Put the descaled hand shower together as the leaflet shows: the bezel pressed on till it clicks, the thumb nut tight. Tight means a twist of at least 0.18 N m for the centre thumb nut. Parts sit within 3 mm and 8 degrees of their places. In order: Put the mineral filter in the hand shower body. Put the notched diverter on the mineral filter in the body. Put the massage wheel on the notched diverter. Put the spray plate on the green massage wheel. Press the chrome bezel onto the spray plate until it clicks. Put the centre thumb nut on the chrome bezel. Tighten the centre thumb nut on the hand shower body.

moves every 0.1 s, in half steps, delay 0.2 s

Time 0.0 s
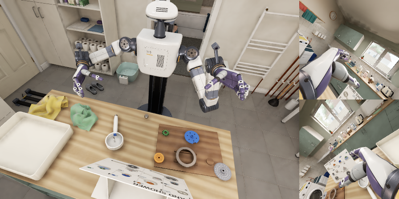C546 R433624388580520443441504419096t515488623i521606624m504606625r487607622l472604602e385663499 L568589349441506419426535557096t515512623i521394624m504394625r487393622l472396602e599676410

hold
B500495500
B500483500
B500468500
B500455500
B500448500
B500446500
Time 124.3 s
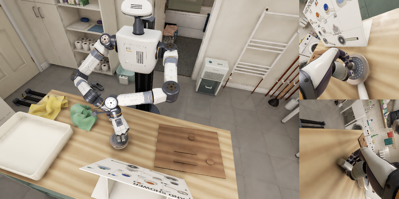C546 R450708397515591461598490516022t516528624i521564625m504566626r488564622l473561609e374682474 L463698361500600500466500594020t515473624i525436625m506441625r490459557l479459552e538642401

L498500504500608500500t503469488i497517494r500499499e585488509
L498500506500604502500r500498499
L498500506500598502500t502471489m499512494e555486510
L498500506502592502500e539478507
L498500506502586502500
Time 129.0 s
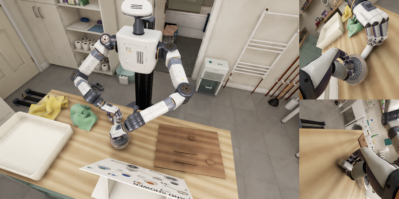C546 R450708397515591461598490516022t516528624i521564625m504566625r487564622l473561609e374682474 L463698362500600500596500472020t520471624i524437626m505435625r490460562l479461557e548647403

L502500500500552500500t495472489i497515494r500500497l500500498
Lt493473489r500499497l500500498
hold
L502500500500502498500t491473489r500499498l500499498
hold
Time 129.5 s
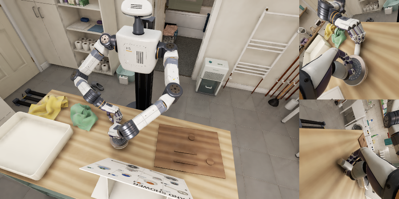C546 R450708397515591461598490516022t516528624i521564626m504566625r487564621l473561609e374682474 L463698362499600500579500439017t521469624i523440625m506435625r490459558l479460553e536647402

Rt503518494i500493498r501498500 Lt497476490i499507497m499518492r499499499
Lt498483494i500504499m499513495
L498498496500502500500t500495499i500501500m500504499r500500501
L496498494500504500500t500501500i500498500m501499500r501501501
L494498494498506500500t500503500i500496500m501497500
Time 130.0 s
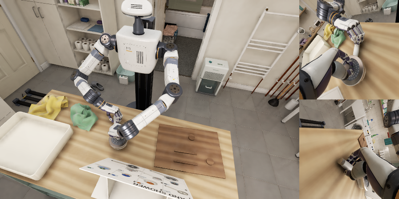C546 R450708397515591460598490515022t516528624i521564626m504566625r488564622l473561609e374682474 L463698362500600501578500437014t516468623i523445623m506432625r490458557l479459552e535647402

L494498496498500500500t499506500i500493500m500496500l500500501
L496498496500476500500t499512500i501485501m500492499r500500502l500502503
L498500498500450500500t499509500i500483501r499501506l500502505
Rt501517495i499493498m500490496r500498500 L500500500500428500500t499506501i500485501m500499500l500501504e585504503
L500498502500420500500i500496501l500500503
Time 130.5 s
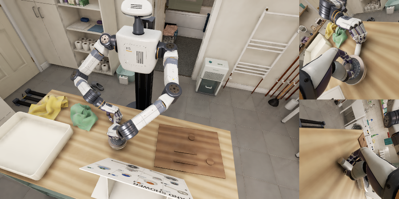C546 R450708397515591461598490515022t517528624i521564626m504566625r488563622l473561609e374682474 L462698361500600500586500449037t515478623i524429625m507424625r491460560l478461555e538647402

L500498502500428502500i500502501r500500502
L498500502500446502500r500500502l501500502
L500500500500470502500i500502500m500502500
Lr500499502
Ll500500501
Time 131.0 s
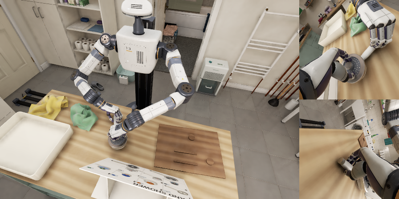C546 R450708397515591461598490515022t516528624i521564626m503566625r487563622l473561609e374682474 L461697362500600500600500500040t515480624i523426626m507425626r490460565l479461559e554646403

hold
Lt500499500i500502500m499502499
L494502496500496500500t500495500i500505500
L487502491500490498500i500505500m500501500
L487502491500490498500t500495500i500506500
Lt500496500i500506500
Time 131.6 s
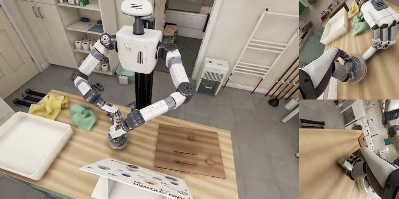C546 R450708397515591461598491515022t516528624i521564626m503566625r487563622l473561609e374682474 L460698361500600500600500504034t515477624i524430626m506427625r490459566l479461560e553646403

Rt500517495m501490497r500497499 L498500500t500496500i500506500
Lt500499500i500501500m500501500
Lt501487497i499506498m500507498r500500498l500500499
Lt503476492i498512496m499512496r500500497l501500497
L500500500500516500500t504469488i498515494m499514495r500500497e492498499
L500500500500540500500t504472489i498517494r500500497l501499497
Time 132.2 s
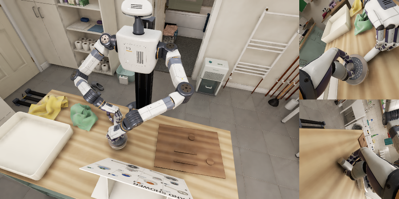C546 R450708397515591461598490515022t516528624i521564626m504566625r487562622l473561609e374682474 L460698360500600500600500506026t515473624i524434626m506431624r490459565l479461559e552646403

L500500500500562500500t504472489i497520493m500510497r500500497l501500497
L500500502500578500500t502473490i497521493r500500497l500500498
L500498504500578500500r500500497l500500498
L500498504500568500500t497473489r500500497l500500498
L500500504500546500500
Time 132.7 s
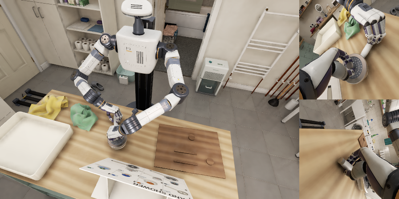C546 R450708397515591461598490515022t516528624i521564626m504566626r487562622l473561609e374682474 L460698360500600500592500461020t521470624i524434626m505436623r490460561l479461555e538647402

Rt499517495r501498500 Lt493473489m501505498r500499498l500499498
L502500504500508498500
Lt491472489r500499498
hold
Rt499512497i500495499m500493498 Lt495481494i498514496m501503499l500499499
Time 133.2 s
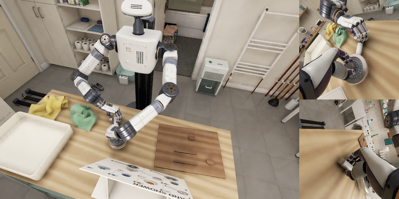C546 R450708398515591461598490515022t516528624i521564626m504566626r488563622l473561609e374682474 L460698360499600500579501438020t522470624i524434626m505437623r490459557l479460552e531646402

Rt500503499i500498499m500498499r500499500 L502502502500506498500t498494498i500504499m500501499r500500501l500499500
Rt500499500i500501500m500501500r500501500l500501500 L502502502500510498500t500501500i500499500m500499500l500500501
Rt500497500i500503500m500503500r500504500l500504500 L500500502500504498500t500503500i500497500m500497500l500501501
R500498498t500495500i500506500m500505500r500506500l500507500 L500498502500494500500t499506500i500495500m500495501e512494497
R500496500t499482500i500519499m500517499r500520499l499520501 L502496500t496519500i500483500m501480501r500502503l501501503
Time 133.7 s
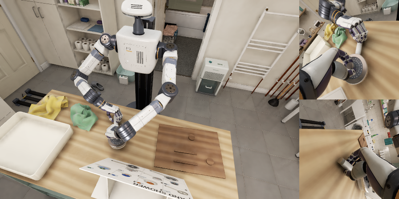C546 R450708397515591461598490515025t516526624i521565626m504567626r488564622l473561609e374682474 L460698361500600500576500436023t523472624i524433626m505435623r490459557l478459552e529646402

R502488500t499484500r500516500l500517501 L502490498t494518500m501482502r500501506l500501503
R500468500t499489500i500511500r500513499l501513499 L500470498t494512500m501489501
R496446500500502500500t500497500m500503500l500507499 L502448500500498500500t496503500l500500502
R490430503502510498500 L513434507498490504500r500500502
R482424501504520496500 L523436512497482508500m500499500r500500502l501500502
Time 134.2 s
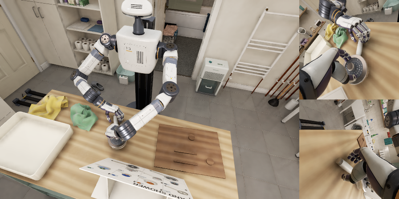C546 R450703397515591461598490515060t515510624i521584625m504584625r488583622l473582609e373680473 L459693360499600500578501438060t516491624i524416626m506417625r491460563l478461555e532643401

R472436502504528494500m500499500l500501500 L533450515495476510500
R466450501504532494500 L537470517493472513500r500500502l500500502e605500512
R464462501506534494500 L538482519493468515500e608506519
R464462501503536492500 L538484521491468515500l500500502e600508524
R464464503503536492500 L538484521491468515500e597504530
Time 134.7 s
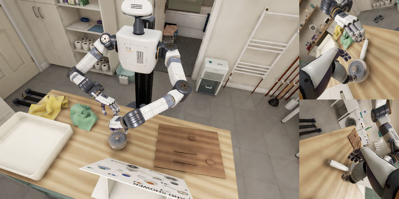C546 R444687398510591460599486494060t515509624i521584626m504584625r488585621l473587609e368675475 L466681364492600494589505454060t515491624i524416626m506416625r491460566l479461558e555641403

R464464503501536492500 L538482523489470515500
R464462501501536492500 L538482523489470513500
R464464501501536492500 L538482523489470511500
R464464501501534492500 L538484521489468511500
R468468503500530494500 L538484521487470511500
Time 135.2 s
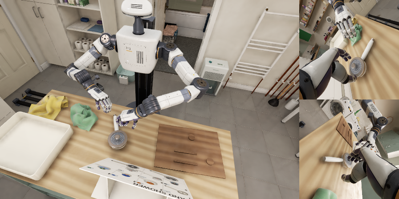C546 R434678398504592460590479462060t515509624i521584626m504584625r488585621l473587609e362672482 L476676369483597481597513480060t515491624i524416626m506416625r491460566l479461559e578641412

R474474502500524496500 L538484521487470509500
R484482501500518496500 L534484521487474507500
R492492499 L525488516490480505500
R496498498 L517492511492486505500
L508496505496492502500
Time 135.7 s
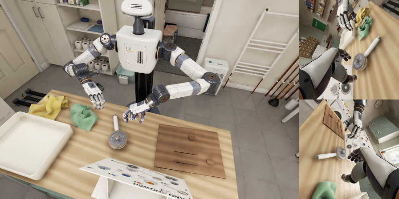C546 R427671398500591460578475443060t515509624i521584626m504584625r488585621l473587609e360670484 L485672374482592466598520503060t515491624i524416626m506416625r491460566l479461559e593639421

hold
hold
hold
hold
hold
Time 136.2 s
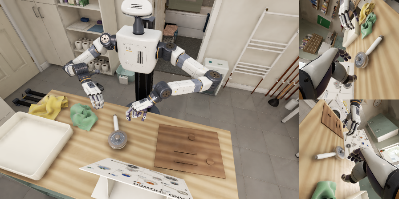C546 R427671398500592460578475443060t515509624i521584626m504584625r488585621l473587609e360670484 L487671375483591463597521507060t515491624i524416626m506416625r491460566l479461559e594639423

hold
hold
hold
hold
hold
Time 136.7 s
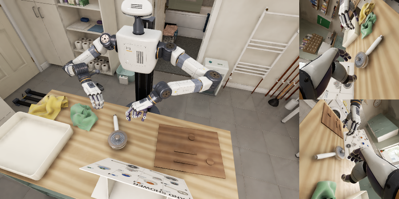C546 R427671398500592460578475443060t515509624i521584626m504584625r488585621l473587609e360670484 L487671374483591463597521507060t515491624i524416626m506416625r491460566l479461559e594639423

done
